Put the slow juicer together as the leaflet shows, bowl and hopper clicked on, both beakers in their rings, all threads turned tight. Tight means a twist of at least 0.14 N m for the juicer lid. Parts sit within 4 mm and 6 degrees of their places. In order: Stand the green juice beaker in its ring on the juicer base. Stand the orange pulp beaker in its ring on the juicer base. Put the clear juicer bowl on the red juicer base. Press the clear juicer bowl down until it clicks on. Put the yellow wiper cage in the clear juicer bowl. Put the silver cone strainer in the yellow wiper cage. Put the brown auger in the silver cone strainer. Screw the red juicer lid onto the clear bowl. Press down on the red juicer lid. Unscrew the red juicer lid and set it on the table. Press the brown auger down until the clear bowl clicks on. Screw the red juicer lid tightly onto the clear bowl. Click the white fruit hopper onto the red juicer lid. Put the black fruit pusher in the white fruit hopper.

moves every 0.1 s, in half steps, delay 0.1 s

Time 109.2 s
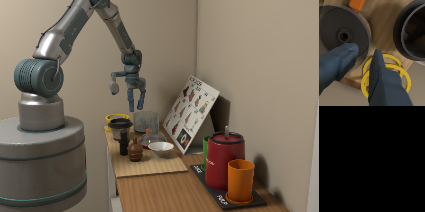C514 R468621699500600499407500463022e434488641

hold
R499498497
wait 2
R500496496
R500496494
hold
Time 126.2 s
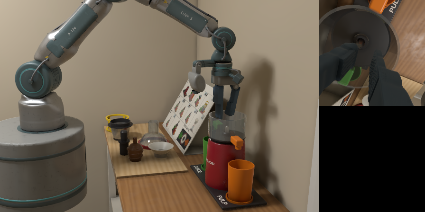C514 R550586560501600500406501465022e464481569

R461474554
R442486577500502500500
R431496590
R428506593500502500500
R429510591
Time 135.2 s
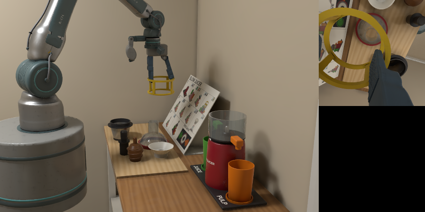C514 R495576653500600501402500479070e429464603

R568480410
R569480408
R569482408
R567484408
R567486408
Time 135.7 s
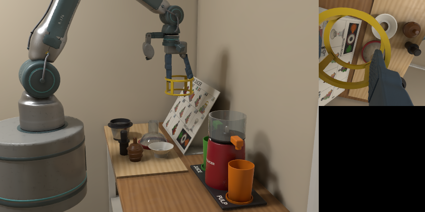C514 R513571630500600501402500479070e434464594

R567486408
R565488407
R563490407
R563490407
R561492405
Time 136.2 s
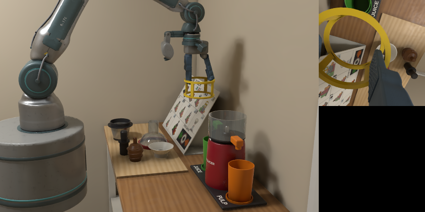C514 R531568605500600501402500479070e443467587

R559494404
R555496403
R552498401
R546500399
R533506401
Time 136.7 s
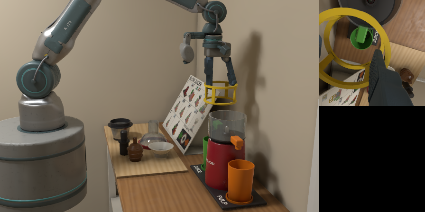C514 R546568579500600501402500479070e454473578

R518512408
R499516430
R485514456498500500500
R484508480
hold
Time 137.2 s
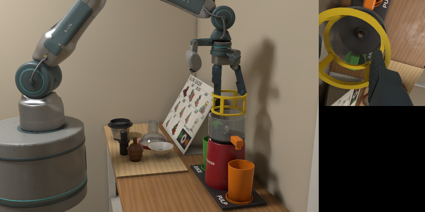C514 R549572560500600500402500479070e459476570

hold
hold
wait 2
R493496503
R493496505
hold
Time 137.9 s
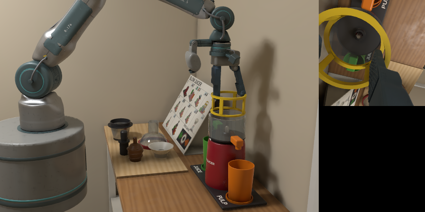C514 R548572560500600500402500479070e458476569

R496496501
hold
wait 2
R496498501
R498502500
R498506498500500498500
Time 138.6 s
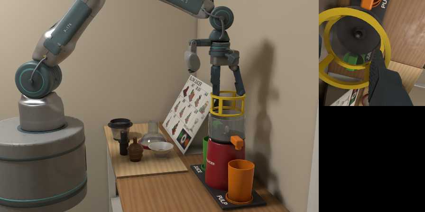C514 R548572560500600500402500479070e458476570

R498508498
R496508499
R496508501
R496508501
R498506500
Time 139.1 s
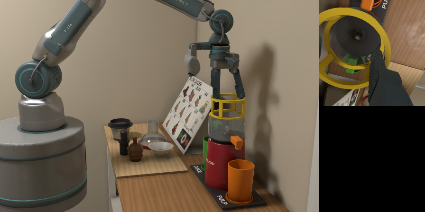C514 R548575560500600500402500479070e459476569

hold
hold
R496496501
hold
R496508501
R496526501
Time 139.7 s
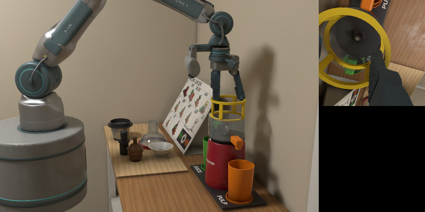C514 R548576560501600500402501479070e459477569

R496544501
R498552502
R498548502
R496540501
R496528501
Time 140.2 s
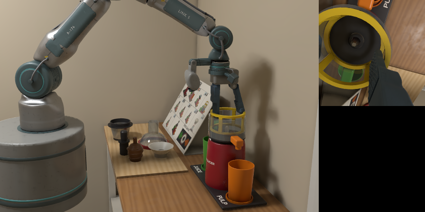C514 R548588560500600500402500479070e463480569

R496518501
R498508502
hold
hold
R498500502500498500490
R498500502500498500490
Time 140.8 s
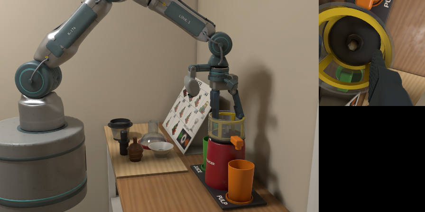C514 R548592560501600500402501479070e464481569

R496500501500500500490
R496500501500500500462
hold
hold
hold
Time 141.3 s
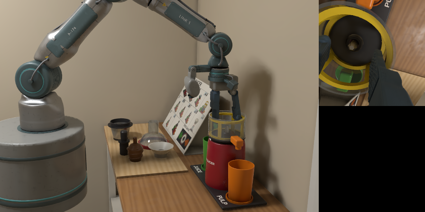C514 R548592560500600500402501478054e465481569

hold
R498494500
R498486502
R500478502
R500466502
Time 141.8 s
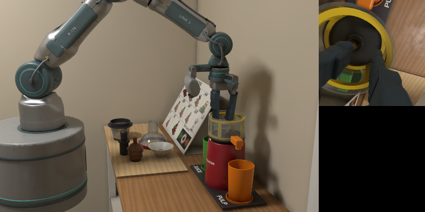C514 R548591560500600500402500478030e464481569

R495458505
R482456517
R466460533
R448474558
R432488577
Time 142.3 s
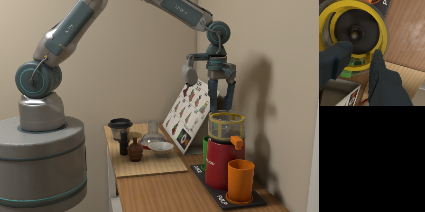C514 R546582563501600500402501478030e459476571

R424500586
R424506584
R427512582
R426514584502502502500
R424518584
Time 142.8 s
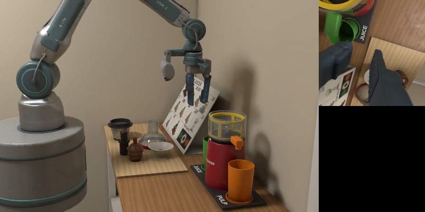C514 R528583584501600500402501478030e446468579

R425518584
R425520582
R425522582
R425524582
R428526581
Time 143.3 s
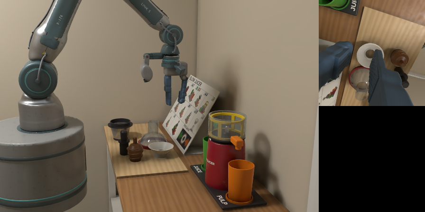C514 R509588606500600500402500479030e437464587

R428526581
R428526581
R428528581502500502500
R428528581
R430530581
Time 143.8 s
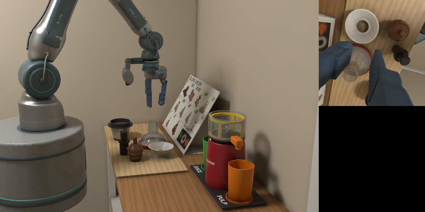C514 R490596628500600499402500479030e432463596

R430532579
R430532579
R430534579
R430534579502500502500
R430536579
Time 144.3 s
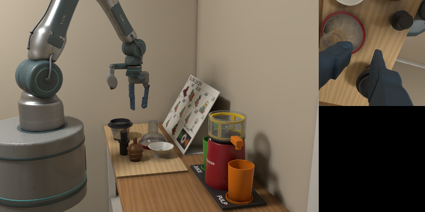C514 R472605649499600499402499479030e429465608

R430538579
R433540578
R438542573
R446540562
R460536543
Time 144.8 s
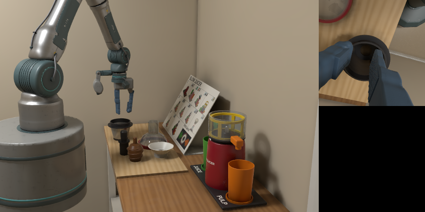C514 R454615669499600499402499479030e426472624

R476528526
R492514511
hold
R500496498
hold
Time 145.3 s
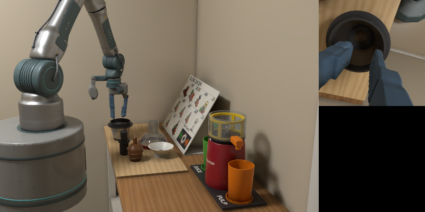C514 R448622676498600499402498480030e426476632

hold
hold
R501498496
R503498495
hold
hold
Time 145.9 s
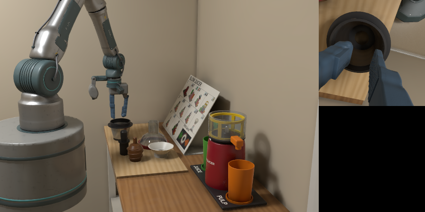C514 R449622676498600500402498479030e426476631

R498498498
hold
R500504498
R502514498
R502524498
R500532498
R496528497
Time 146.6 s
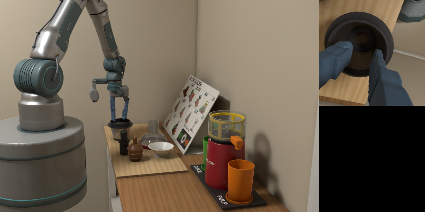C514 R449626676498600500402498479030e427478634

R491522494
R489510494
hold
hold
hold
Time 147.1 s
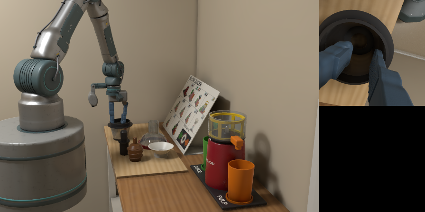C514 R448630676498600500402498479030e428481637

hold
R498498498500500500526
hold
hold
hold
hold
